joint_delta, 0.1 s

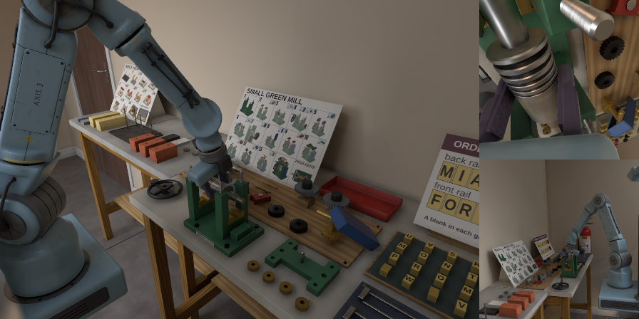R joints 43 17 22 128 -5 24 61, 456 -148 981, 29 1 -96, 96 0 29, 42. Torso joints 515. Base. Camera 0 -670 1369, 64 64 -42, 71 -71 -1

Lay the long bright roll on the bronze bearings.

R496502497503499497503490 B500500500
